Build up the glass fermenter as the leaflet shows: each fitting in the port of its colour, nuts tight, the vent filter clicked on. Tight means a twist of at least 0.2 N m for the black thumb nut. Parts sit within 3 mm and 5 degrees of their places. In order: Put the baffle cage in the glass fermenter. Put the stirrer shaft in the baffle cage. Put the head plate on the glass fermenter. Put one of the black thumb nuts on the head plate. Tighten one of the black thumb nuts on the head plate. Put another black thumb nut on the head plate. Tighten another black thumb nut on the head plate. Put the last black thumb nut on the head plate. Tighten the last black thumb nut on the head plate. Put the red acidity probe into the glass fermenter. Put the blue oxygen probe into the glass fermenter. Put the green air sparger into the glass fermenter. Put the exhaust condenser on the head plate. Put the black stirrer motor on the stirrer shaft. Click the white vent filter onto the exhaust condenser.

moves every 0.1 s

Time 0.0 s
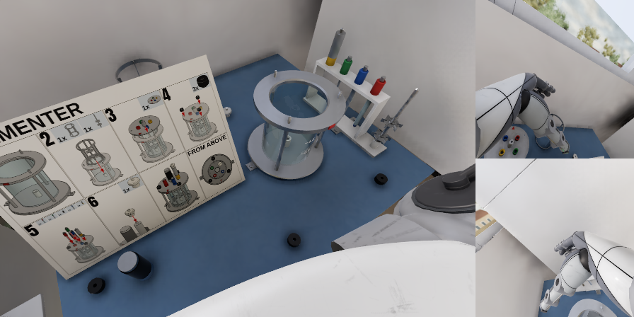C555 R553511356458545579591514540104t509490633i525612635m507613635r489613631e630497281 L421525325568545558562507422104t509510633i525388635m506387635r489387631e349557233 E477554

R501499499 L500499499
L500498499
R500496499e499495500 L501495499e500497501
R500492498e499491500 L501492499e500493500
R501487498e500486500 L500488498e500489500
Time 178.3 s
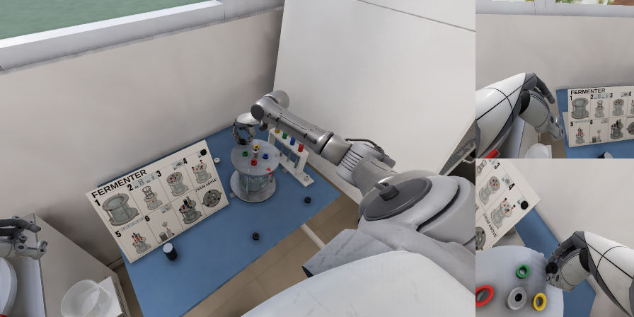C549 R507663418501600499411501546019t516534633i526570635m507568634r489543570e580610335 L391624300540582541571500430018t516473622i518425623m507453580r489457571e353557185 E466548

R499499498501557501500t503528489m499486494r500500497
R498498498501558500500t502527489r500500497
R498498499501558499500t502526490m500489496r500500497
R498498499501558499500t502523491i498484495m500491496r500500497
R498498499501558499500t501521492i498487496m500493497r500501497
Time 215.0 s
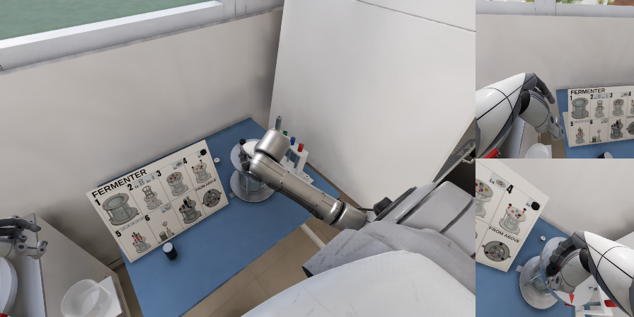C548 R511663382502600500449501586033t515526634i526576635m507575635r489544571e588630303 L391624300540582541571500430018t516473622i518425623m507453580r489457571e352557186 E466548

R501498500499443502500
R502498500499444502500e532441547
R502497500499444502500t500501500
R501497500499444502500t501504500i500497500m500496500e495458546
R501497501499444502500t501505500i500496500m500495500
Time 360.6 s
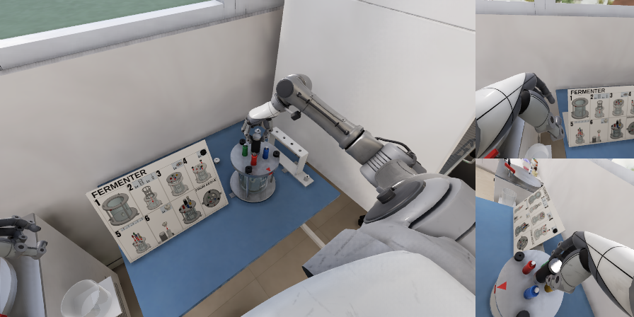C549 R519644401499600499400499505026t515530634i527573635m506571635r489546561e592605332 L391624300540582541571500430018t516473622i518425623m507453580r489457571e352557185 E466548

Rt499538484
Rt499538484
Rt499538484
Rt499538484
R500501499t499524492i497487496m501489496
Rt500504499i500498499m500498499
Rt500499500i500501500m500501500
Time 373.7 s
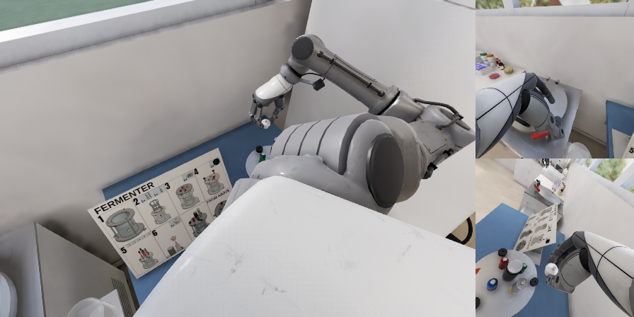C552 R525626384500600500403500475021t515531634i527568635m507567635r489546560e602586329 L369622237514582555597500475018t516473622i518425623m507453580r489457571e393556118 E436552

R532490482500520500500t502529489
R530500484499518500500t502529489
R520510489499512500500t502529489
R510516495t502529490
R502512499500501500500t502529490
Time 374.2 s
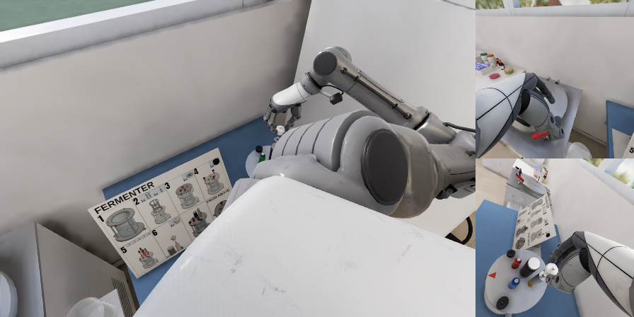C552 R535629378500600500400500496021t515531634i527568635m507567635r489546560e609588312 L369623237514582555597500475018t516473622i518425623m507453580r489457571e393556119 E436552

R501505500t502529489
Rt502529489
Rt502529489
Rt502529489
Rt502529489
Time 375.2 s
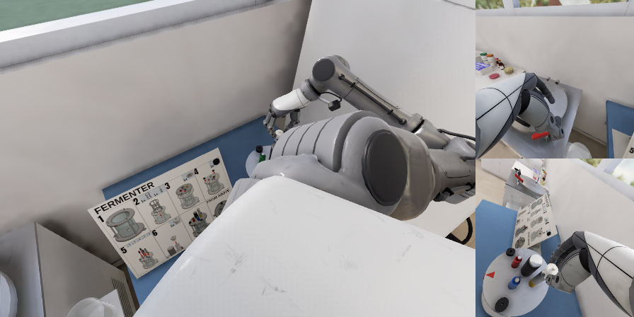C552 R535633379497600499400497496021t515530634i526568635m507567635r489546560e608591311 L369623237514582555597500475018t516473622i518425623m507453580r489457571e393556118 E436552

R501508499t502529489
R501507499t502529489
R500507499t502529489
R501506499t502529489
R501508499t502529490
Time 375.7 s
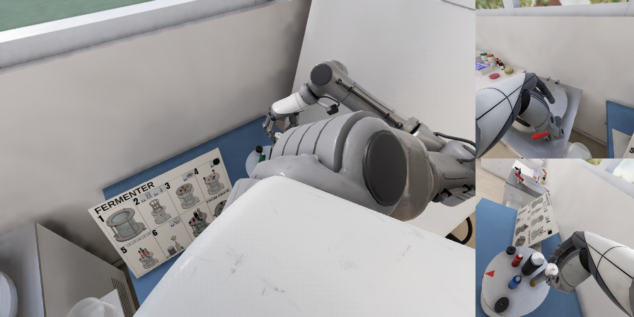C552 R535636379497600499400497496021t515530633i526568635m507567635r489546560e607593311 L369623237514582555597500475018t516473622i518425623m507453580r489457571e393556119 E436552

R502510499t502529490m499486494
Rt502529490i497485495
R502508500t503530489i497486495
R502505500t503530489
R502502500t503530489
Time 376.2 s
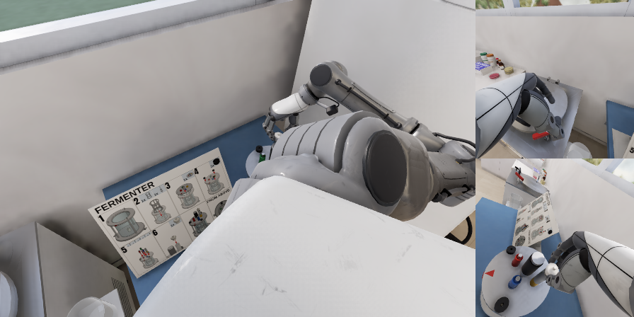C552 R535636379497600499400497496021t515530633i526568635m506566635r489546560e607593311 L369623237514582555597500475018t516473622i518425623m507453580r489457571e393556119 E436552

R502500499t503530489
R502497499t503529489
R501495499t503529489
R501493499t503529489
Rt503529489
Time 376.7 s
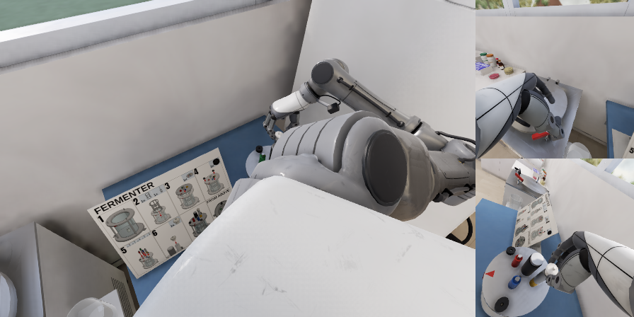C552 R535635379497600499400497496021t515530633i526568635m506567635r489546560e607592310 L369622237514582555597500475018t516473622i518425623m507453580r489457571e393556118 E436552

R501497499t503529489
Rt503529489m500486493
Rt503529489
Rt503529489
Rt503529490
Rt503529490m500486494
R501501499t503530489
R501504499t503530489
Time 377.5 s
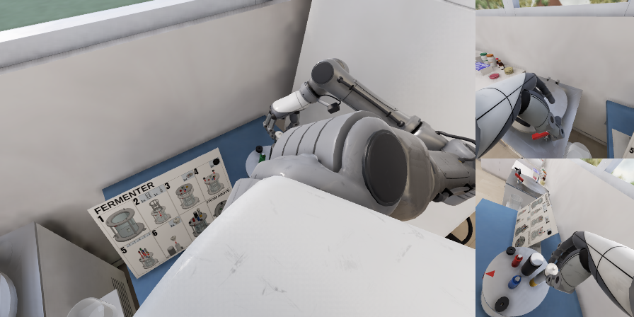C552 R535635379497600499400497496021t515530634i526568635m506567635r489546560e607592310 L369623237514582555597500475018t516473622i518425623m507453580r489457571e393556118 E436552

R500505499t503530489
R500504499t502523493i498489497m500489496
R501502499t501508498i499496499m500496498
Rt500499500i500501500m500501500
hold
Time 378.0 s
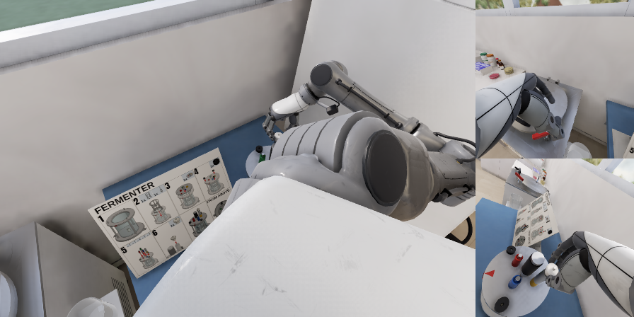C552 R535636379497600499400497496024t515528634i526569635m506568635r489546560e607593311 L369623237514582555597500475018t516473622i518425623m507453580r489457571e393556119 E436552

Ri500501500m500501500
Rt500500499i500501500m500501500
Rt500498500i500503500m500503500
Rt499494500i500507500m500509500r500499503
Ri500507500m500509500r500499506
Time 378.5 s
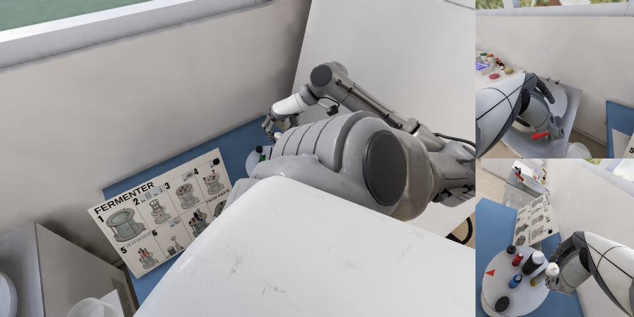C552 R535637379497600499400497496033t514525634i526575635m506574635r489546561e607593310 L369622237514582555597500475018t516473622i518425623m507453580r489457571e393556118 E436552

Rt500498500i500504500m500506500r500499507
R501498499i500502500r500499506
R501488499t500497500i500504500m501504500r500499505
R501476499t500498500i500503500m501502500r500499504
R501463501502500500500t499495500i500505500m500505500
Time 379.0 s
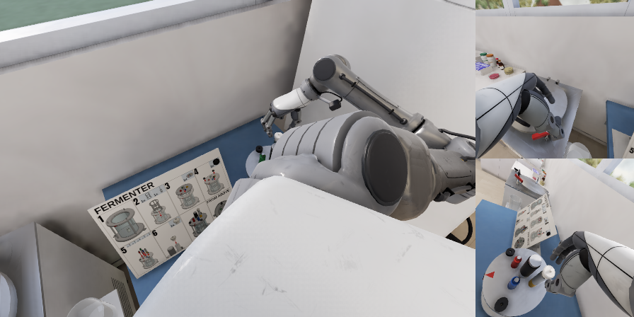C552 R535631379497600499400497496043t514521634i526580635m507580635r489544570e608591311 L369623237514582555597500475018t516473622i518425623m507453580r489457571e393556118 E436552

R501454505504499499500t499493500i500507500m500507500e502489510
R504451513508497497500t498490500i500510500m500510500e497495514
R505454520513495496500t498489500i500511500m500511500e497492517
R507458524515494495500t498489500i500511500m500511500e499485518
R507462523515494495500t498489500i500511500m500511500
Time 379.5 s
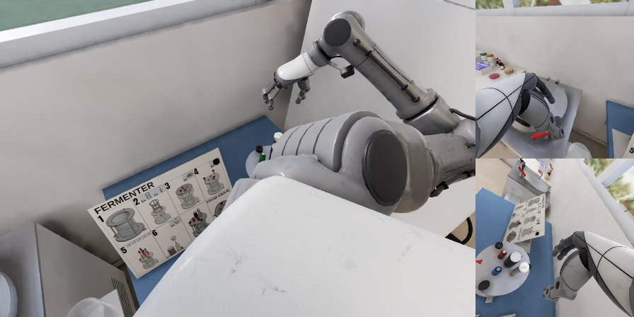C552 R537608388502598519401504489072t511507634i526595635m507595635r489544571e608585317 L369623237514582555597500475018t516473622i518425623m507453580r489457571e393556118 E436552

R506469518512496496500t498490500i500510500m500510500
R504478512509497497500
R502488506
hold
hold
hold
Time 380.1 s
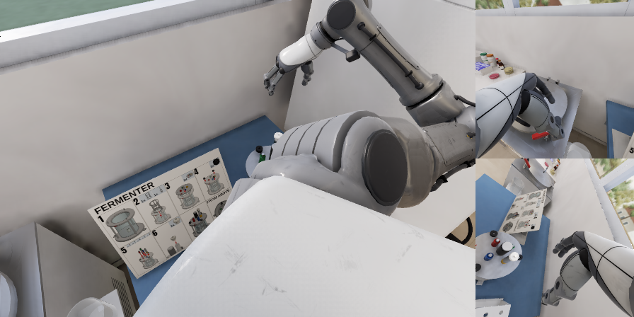C552 R538600394505596529401509486088t510499634i526603635m507603635r489544571e608581321 L369623237514582555597500475018t516473622i518425623m507453580r489457571e393556118 E436552

hold
hold
R502500498
hold
hold
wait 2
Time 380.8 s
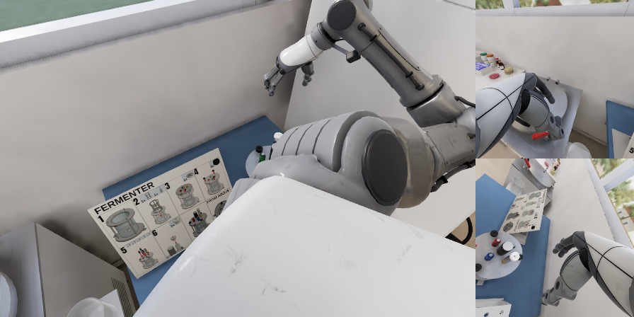C552 R538600393505596529401509486088t510499634i526603635m507603635r489544571e608581321 L369623237514582555597500475018t516473622i518425623m507453580r489457571e393556118 E436552

hold
hold
hold
hold
hold
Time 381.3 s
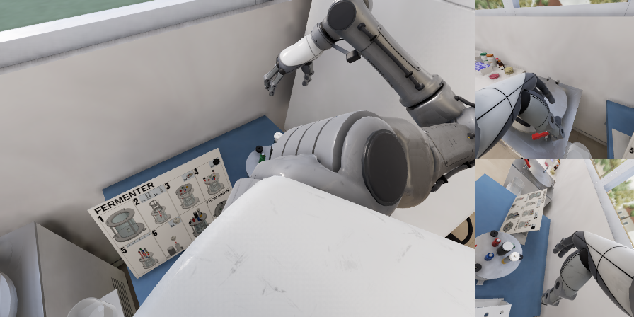C552 R538600393505596529401509486088t510499634i526603635m507603635r489544571e608581321 L369623237514582555597500475018t516473622i518425623m507453580r489457571e393556118 E436552

done
